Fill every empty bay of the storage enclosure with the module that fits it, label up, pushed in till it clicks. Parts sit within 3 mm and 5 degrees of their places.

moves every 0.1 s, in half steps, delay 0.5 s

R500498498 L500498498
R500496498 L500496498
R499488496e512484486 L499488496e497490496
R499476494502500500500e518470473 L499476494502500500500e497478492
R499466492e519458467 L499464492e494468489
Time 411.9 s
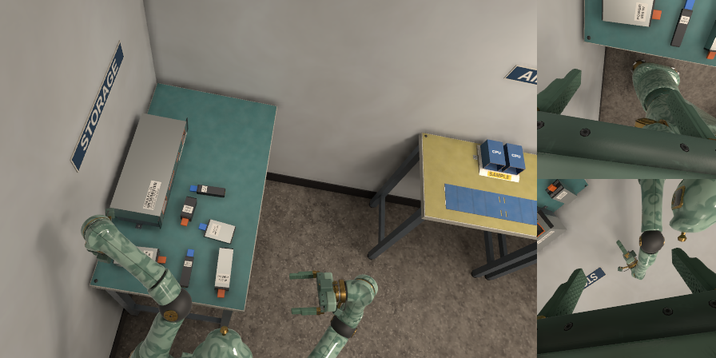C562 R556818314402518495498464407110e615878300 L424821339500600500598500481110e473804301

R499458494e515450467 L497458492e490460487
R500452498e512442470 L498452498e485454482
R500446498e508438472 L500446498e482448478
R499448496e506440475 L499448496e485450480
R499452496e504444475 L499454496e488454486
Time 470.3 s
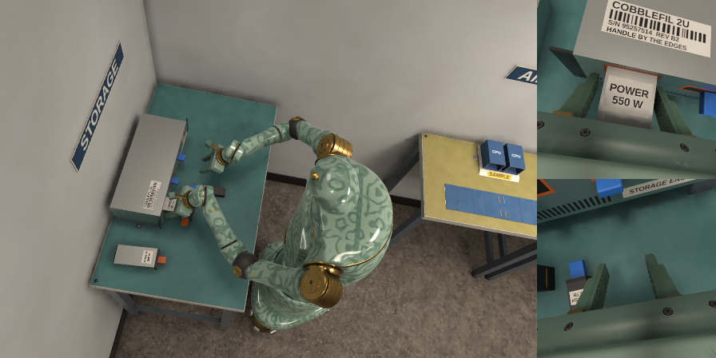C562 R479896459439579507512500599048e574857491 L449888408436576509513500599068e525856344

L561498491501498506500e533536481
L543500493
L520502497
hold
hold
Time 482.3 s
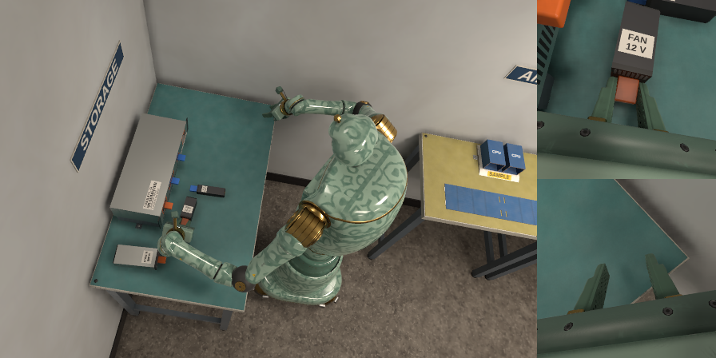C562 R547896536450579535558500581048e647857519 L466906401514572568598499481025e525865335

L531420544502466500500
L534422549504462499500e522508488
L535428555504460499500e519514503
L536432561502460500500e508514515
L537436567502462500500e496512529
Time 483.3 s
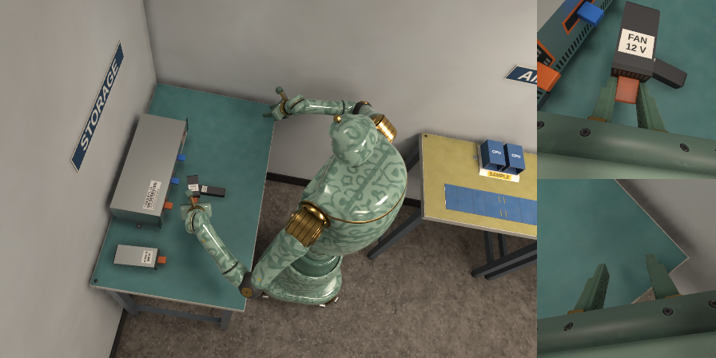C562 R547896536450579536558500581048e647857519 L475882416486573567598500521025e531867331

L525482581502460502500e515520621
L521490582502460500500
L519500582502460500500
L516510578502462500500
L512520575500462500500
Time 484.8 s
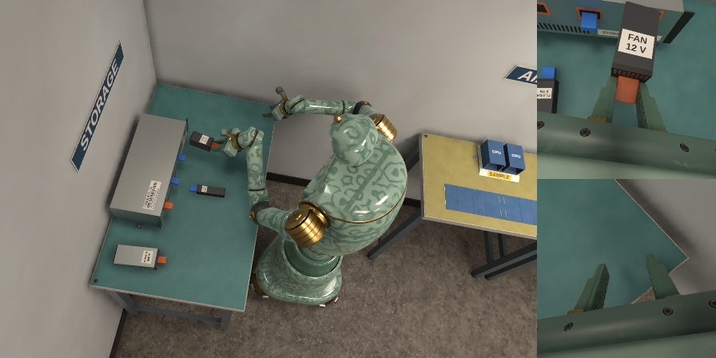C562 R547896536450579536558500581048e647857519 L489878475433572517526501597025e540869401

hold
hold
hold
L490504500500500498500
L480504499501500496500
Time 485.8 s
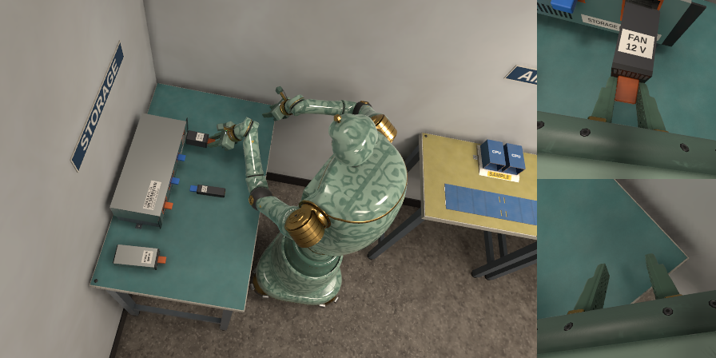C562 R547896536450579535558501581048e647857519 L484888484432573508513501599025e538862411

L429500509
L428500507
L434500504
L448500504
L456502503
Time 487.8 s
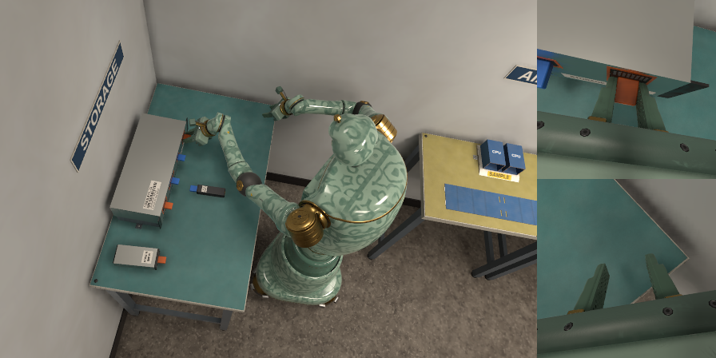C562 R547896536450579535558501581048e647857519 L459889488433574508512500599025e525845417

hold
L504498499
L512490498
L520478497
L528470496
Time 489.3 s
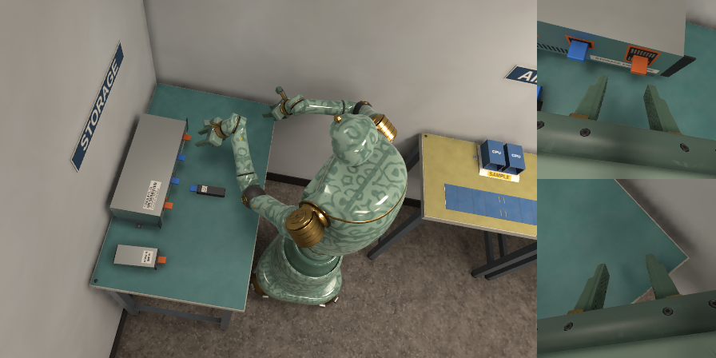C562 R547896536450579535558501581048e647857519 L474876480432573509513500599048e531858410

hold
hold
hold
hold
hold
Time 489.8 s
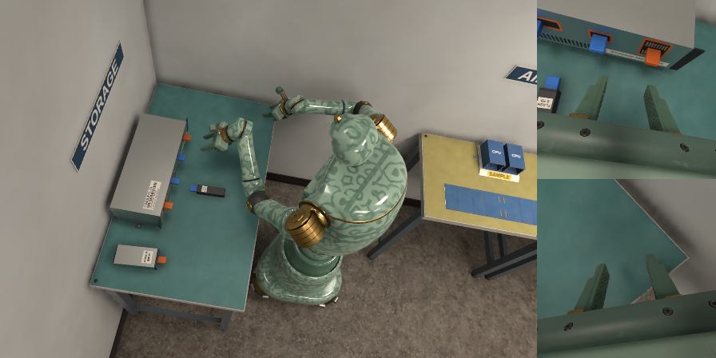C562 R547896536450579535558500581048e647857519 L479874474432573508513500599048e536863407

hold
hold
hold
hold
hold
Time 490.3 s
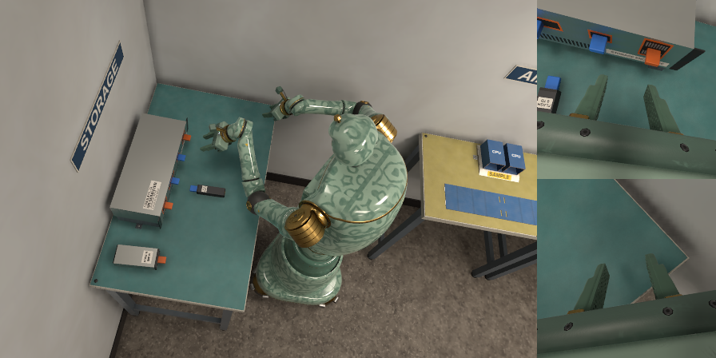C562 R547896536450579535558500581048e647857519 L479874474432573508512501599048e536863407

hold
hold
hold
hold
hold
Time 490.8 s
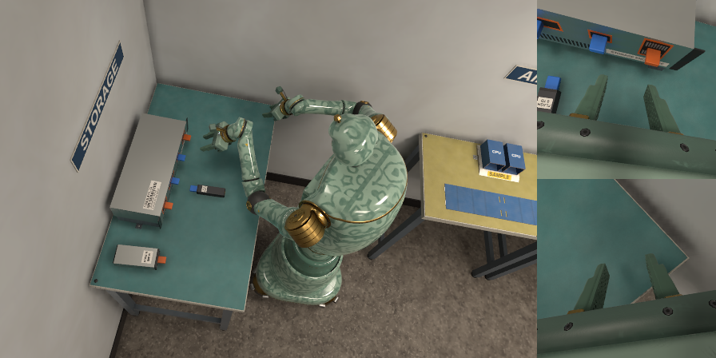C562 R547896536450579535558500581048e647857519 L479874474432573508512501599048e536863407

done
